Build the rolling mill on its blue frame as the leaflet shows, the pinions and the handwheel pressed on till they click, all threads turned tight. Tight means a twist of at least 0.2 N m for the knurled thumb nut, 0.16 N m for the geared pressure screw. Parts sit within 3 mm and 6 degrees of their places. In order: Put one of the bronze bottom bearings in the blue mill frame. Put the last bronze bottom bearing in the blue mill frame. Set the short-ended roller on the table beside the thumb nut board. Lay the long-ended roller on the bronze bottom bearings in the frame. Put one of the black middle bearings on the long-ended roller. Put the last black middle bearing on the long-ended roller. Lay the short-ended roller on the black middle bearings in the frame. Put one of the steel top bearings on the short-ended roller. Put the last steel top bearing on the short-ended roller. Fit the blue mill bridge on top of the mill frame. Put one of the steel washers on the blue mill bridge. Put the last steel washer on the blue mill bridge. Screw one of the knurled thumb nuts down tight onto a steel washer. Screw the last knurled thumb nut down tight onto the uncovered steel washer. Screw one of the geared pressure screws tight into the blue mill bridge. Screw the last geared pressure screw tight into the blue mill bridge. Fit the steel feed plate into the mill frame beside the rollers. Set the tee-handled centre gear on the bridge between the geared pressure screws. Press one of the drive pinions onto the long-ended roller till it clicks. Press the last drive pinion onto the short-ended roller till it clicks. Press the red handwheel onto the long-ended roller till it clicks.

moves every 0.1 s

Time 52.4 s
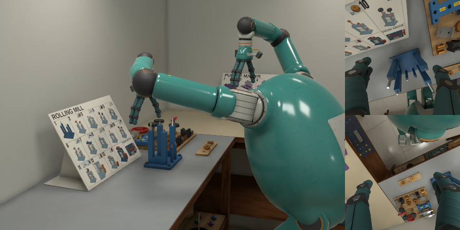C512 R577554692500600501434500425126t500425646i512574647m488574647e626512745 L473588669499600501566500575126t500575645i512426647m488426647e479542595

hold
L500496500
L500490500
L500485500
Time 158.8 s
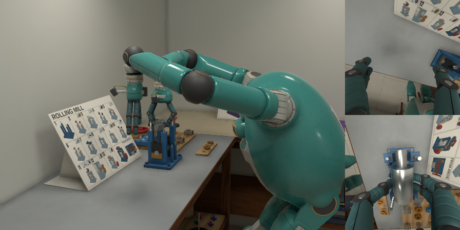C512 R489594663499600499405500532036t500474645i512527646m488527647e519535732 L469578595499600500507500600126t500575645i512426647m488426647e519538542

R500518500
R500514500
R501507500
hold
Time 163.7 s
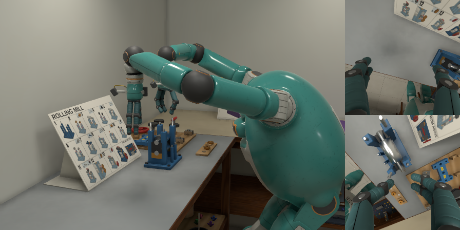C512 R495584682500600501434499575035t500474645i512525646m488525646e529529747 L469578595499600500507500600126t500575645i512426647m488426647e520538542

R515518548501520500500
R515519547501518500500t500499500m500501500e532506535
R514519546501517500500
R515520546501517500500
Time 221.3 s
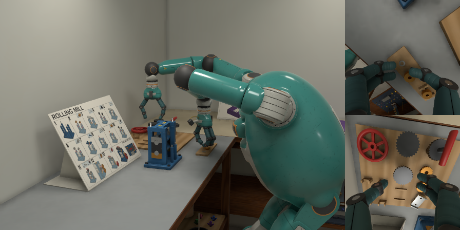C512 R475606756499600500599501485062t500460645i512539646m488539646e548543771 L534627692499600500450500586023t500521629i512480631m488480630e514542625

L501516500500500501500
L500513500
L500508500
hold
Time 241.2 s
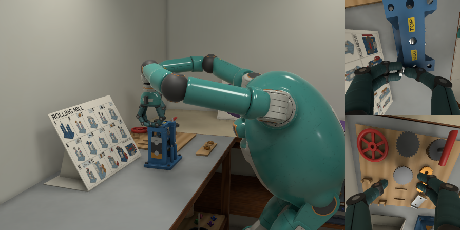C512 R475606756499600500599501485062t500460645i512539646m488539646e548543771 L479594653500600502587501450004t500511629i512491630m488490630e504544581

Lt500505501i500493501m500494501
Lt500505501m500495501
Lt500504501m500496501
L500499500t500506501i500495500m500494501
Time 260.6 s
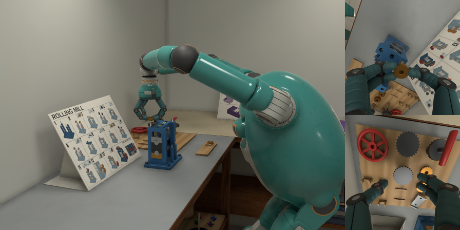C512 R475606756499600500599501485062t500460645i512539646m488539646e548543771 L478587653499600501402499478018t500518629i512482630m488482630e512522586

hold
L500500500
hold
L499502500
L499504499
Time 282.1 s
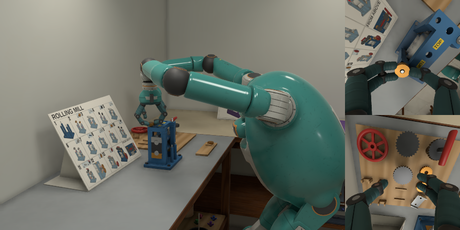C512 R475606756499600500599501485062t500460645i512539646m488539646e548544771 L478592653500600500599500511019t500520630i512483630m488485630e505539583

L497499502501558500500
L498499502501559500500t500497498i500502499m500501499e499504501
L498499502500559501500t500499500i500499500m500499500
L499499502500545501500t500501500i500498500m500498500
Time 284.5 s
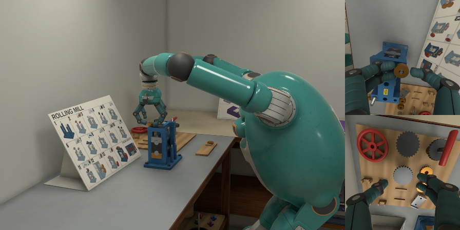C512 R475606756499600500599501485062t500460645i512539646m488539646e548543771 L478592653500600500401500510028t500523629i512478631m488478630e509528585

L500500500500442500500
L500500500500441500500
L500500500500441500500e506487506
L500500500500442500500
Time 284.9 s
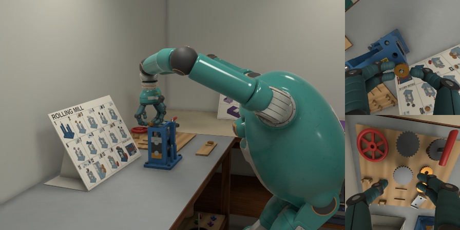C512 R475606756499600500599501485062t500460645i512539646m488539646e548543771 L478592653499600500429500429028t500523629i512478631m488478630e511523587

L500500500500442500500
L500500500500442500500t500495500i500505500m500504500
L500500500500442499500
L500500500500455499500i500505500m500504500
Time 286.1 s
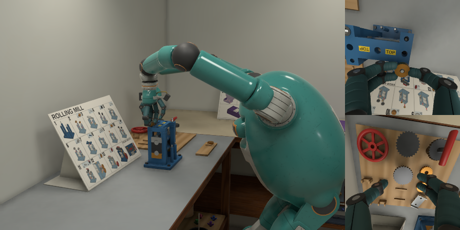C512 R475606756499600500599501485062t500460645i512539646m488539646e548543771 L478592653500600501465501406018t500519629i512483630m488484629e512520588

L500500501500555500500t500490494i500508496m500507497
L500500500500555500500t500491496i500507497m500506498
L500500500500555500500t500492496m500505498
L500500499500555501500i500507497
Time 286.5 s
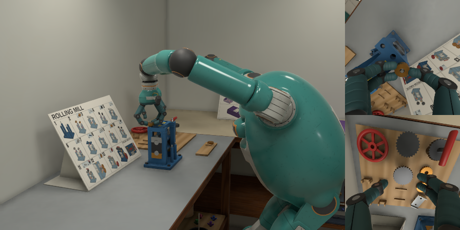C512 R475606756499600500599501485062t500460645i512539646m488539646e548543771 L478592653500600501407500463019t500519629i512482631m488483630e510525586

L500500499500554501500t500493496i500506497
L500500499500554500500t500493497m500505498e496508499
L499500499500554500500
L499500499500555500500
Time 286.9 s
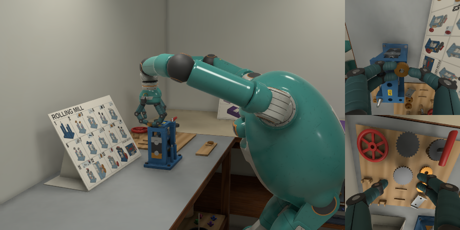C512 R475606756499600500599501485062t500460645i512539646m488539646e548543771 L478592654500600500410500543019t500519629i512482631m488483630e508529585

L498500498500555501500
L498500498500554501500
L498500498500554500500t500494497e498506498
L497500499501554500500
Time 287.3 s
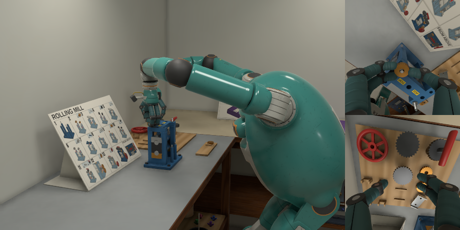C512 R475606756499600500599501485062t500460645i512539646m488539646e548543771 L479592653500600500471500596019t500519629i512482631m488483630e507533584

L497500499501554500500
L497500499501555501500
L497500500500555501500
L496500500500554500500e498506501
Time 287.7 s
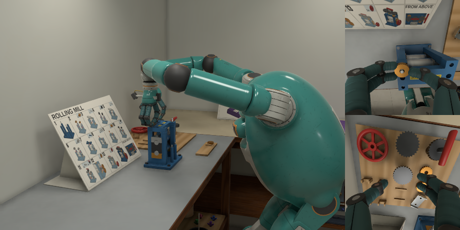C512 R475606756499600500599501485062t500460645i512539646m488539646e548544771 L479592653500600500551500586019t500519630i512483630m488483630e506537583

L496500500501554500500e499503499
L497500501501555500500e498505499
L497500501501555500500t500496498i500502499m500502499
L497500502501554500500t500499500i500499500m500499500
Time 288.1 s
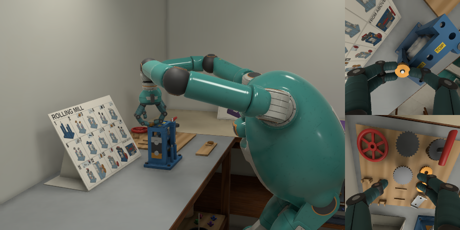C512 R475606756499600500599501485062t500460645i512539646m488539646e548543771 L478592653500600500598500521020t500520630i512483630m488484630e505539583

L498500502500542500500t500501500i500498500m500498500
L498500501500520500500t500502499i500497500m500496500
L498500500500494500500t500502499i500496500m500496500
L499500499500470500500
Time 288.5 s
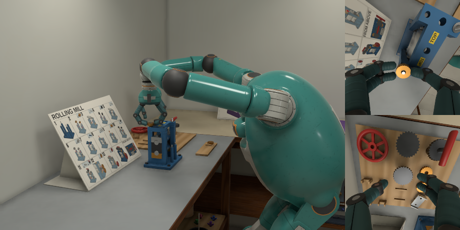C512 R475606756499600500599501485062t500460645i512539646m488539646e548543771 L478592653500600500600500506027t500524630i512480630m488480630e504541583

L500500500500455500500
L500500501500451500500e502492500
L500500501500451500500
L500500500500451500500
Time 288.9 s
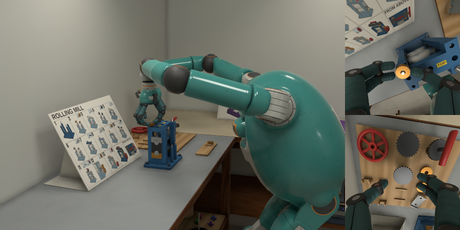C512 R475606756499600500599501485062t500460645i512539646m488539646e548543771 L478592653499600500570500571028t500524630i512478630m488479630e505538583

L500500500500451500500t500493500i500505500m500504500
L500500499500450500500e502492502
L500500500500462500500m500504500
L500500499500482500500t500498498i500501499m500501499
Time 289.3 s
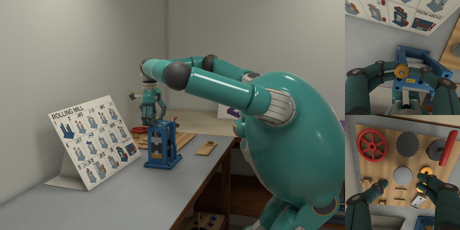C512 R475606756499600500599501485062t500460645i512539646m488539646e548544771 L478592653499600500516500599021t500519630i512482631m488481631e506535583

L499500499t500492495i500505497m500507497
Lt500486491i500510494m500511494
hold
L499500499500513500500t500483489i500512493m500514492
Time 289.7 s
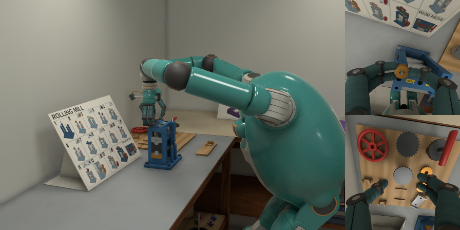C512 R475606756499600500599501485062t500460645i512539646m488539646e548544771 L478592653499600500517500598019t500519629i512483630m488481630e506535583

L499500499500536500500t500482489i500513493m500515492
L499500499500544500500t500481488i500515492m500517491
L499500499500533500500
L499500498500523500500
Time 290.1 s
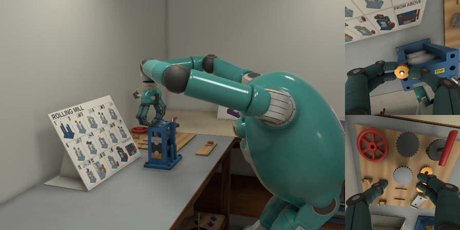C512 R475606756499600500599501485062t500460645i512539646m488539646e548544771 L478592653499600500564501577019t500519629i512483630m488482630e505538584

L498500498500519500500
L498500498500519499500e500501499
L498500498501519499500
L498500498501519500500
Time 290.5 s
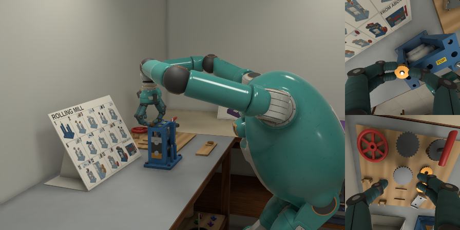C512 R475606756499600500599501485062t500460645i512539646m488539646e548543771 L478592653500600500583500556019t500519629i512483630m488482630e505538583

L498500498500519500500
L498500498500519500500
L498500498500518500500
L498500498500518500500
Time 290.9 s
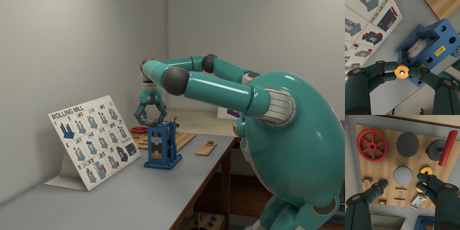C512 R475606756499600500599501485062t500460645i512539646m488539646e548543771 L478592653499600500595501532019t500519629i512483630m488482630e505539583

L498500498500519500500
L497500498500519500500
L497500498500519500500
L498500499501519500500
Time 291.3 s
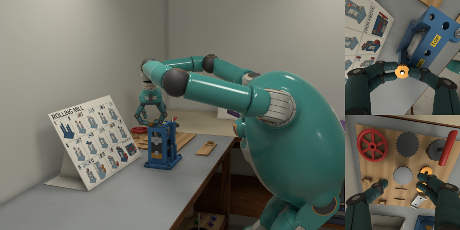C512 R475606756499600500599501485062t500460645i512539646m488539646e548543771 L478592653499600500600501505019t500519629i512483630m488482630e504540583

L497500499501519499500
L497500499500517499500
L497500499500512500500
L497500499500508500500e501497499
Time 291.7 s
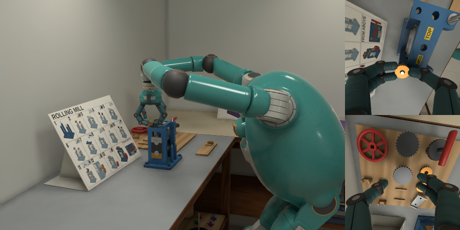C512 R475606756499600500599501485062t500460645i512539646m488539646e548543771 L478592653499600500599501485019t500519629i512483630m488483630e504541583

L497500499500507499500
L497500499500507499500
L497500499500507499500
L497500499500508499500
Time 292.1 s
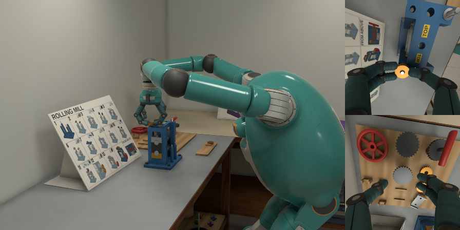C512 R475606756499600500599501485062t500460645i512539646m488539646e548543771 L478592653499600500597501476019t500519629i512483630m488483630e504541583

L497500499500508499500
L497500499500507500500
L499500500500499500500
hold
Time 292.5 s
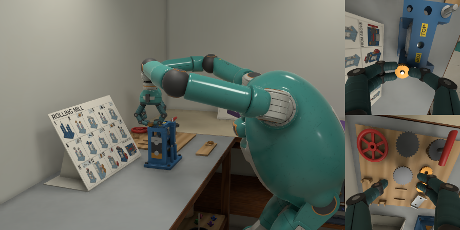C512 R475606756499600500599501485062t500460645i512539646m488539646e548543771 L478592653499600500596501473019t500519629i512483630m488483630e504541583

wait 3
Lt500484491i500512495m500513493
Lt500493497i500505498m500505498
Lt500501500i500499500m500499500
Lt500502500i500498500m500498500
Lt500503500i500496500m500496500
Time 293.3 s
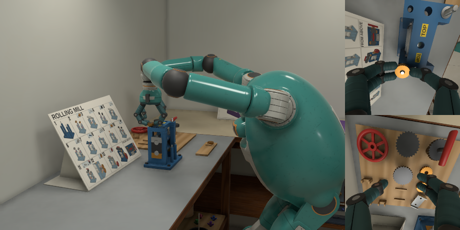C512 R475606756499600500599501485062t500460645i512539646m488539646e548543771 L478592653499600500596501474022t500521630i512482630m488481630e504541583

Lt500504500i500495500m500495500
Lt500506500i500494500m500494500
hold
Lt500503499
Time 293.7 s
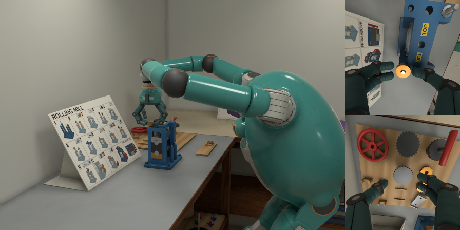C512 R475606756499600500599501485062t500460645i512539646m488539646e548543771 L478592653499600500596501473034t500527630i512476630m488476630e504541583

L501499500i500497500m500498500
L500491500500498500500
L501481502500494500500
L508473508500486500500t500500501
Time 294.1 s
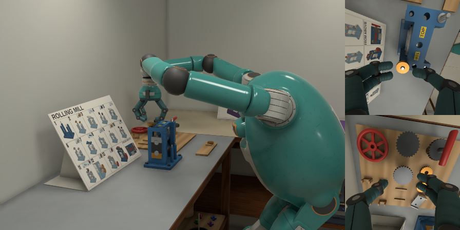C512 R475606756499600500599501485062t500460645i512539646m488539646e548543771 L479587654499600500598501480036t500527629i512474630m488474630e505539584

L515472515500478500500
L517481517500473500500
L517495517500471500500
L523504522500470500500
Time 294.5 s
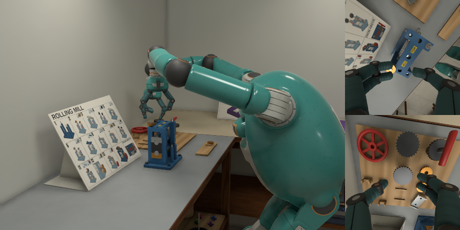C512 R475606756499600500599501485062t500460645i512539646m488539646e548543771 L486581661499600500598501521036t500527630i512474630m488474631e507533589

L531508530500469500500e505491522
L536509535500468500500
L537509536500467500500
L536509535500468500500
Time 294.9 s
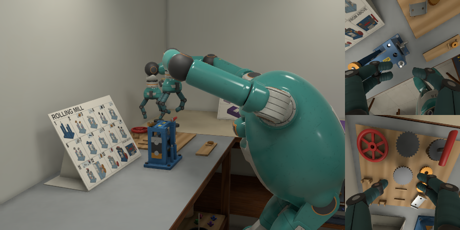C512 R475606756499600500599501485062t500460645i512539646m488539646e548543771 L502585677499600500577501564036t500527630i512474630m488474631e509530601

L536509535500468500500
L536509535500468500500
L536509535501468500500
L536509535501468500500
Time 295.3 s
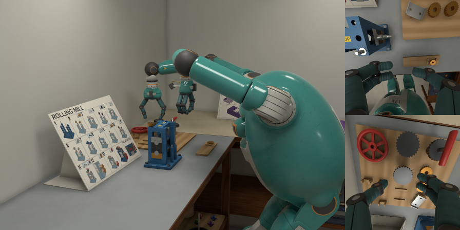C512 R475606756499600500599501485062t500460645i512539646m488539646e548543771 L516588691499600500543501590036t500527630i512474630m488474631e514528616

L535509534500468500500
L533510532500468500500
L529510529500468500500e521498529
L524510524501468500500e520496524
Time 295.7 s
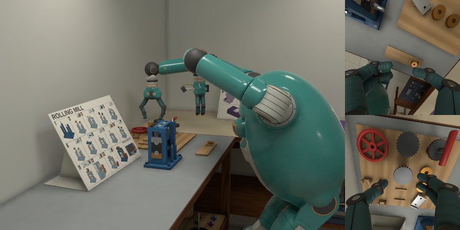C512 R475606756499600500599501485062t500460645i512539646m488539646e548543771 L531593706499600499490501599036t500527630i512474630m488474631e523527631

L520512520501468500500
L519516518500469500500
L519522518500471500500
L520531519500471500500
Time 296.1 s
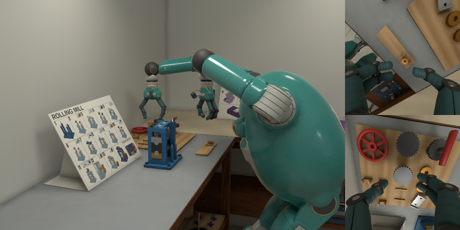C512 R475606756499600500599501485062t500460645i512539646m488539646e548543771 L540602715500600500446500584036t500527630i512474630m488474631e531528641

L518540517500471500500
L513543513500472500500
L508541508501474500500
L504531503501480500500
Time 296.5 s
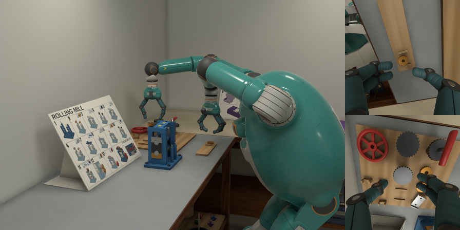C512 R475606756499600500599501485062t500460645i512539646m488539646e548543771 L545620720500600500417500556036t500527630i512474630m488474631e536537649

L502520500500487500500
L501509500500494500500
L500503500
L499500500
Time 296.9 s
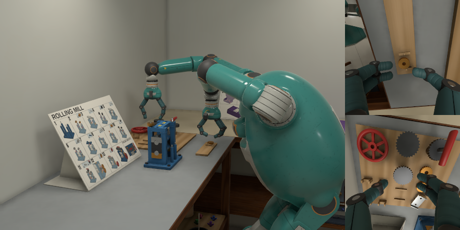C512 R475606756499600500599501485062t500460645i512539646m488539646e548543771 L545624720500600500413500549036t500527630i512474630m488474631e536539650

hold
L500501500
L499506500501500500500
L499512500
L498516501501500499500
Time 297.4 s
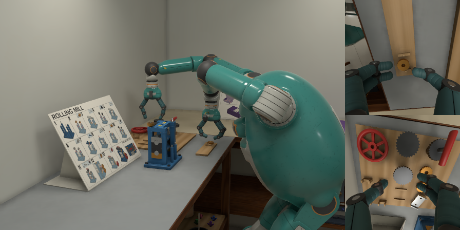C512 R475606756499600500599501485062t500460645i512539646m488539646e548543771 L544626720500600501413500549036t500527630i512474630m488474631e536541650

L499517501501500499500
L499514501501500499500
L500510500
L500505500
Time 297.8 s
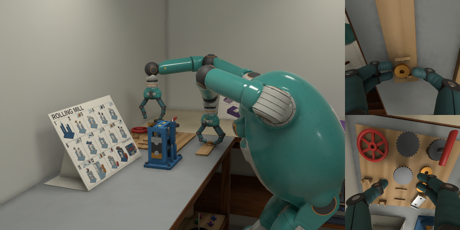C512 R475606756499600500599501485062t500460645i512539646m488539646e548543771 L544632720502600502413501549036t500527630i512474630m488474631e535545651

hold
hold
Lt500495500i500504500m500504500
Lt500487500i500512500m500512500
hold
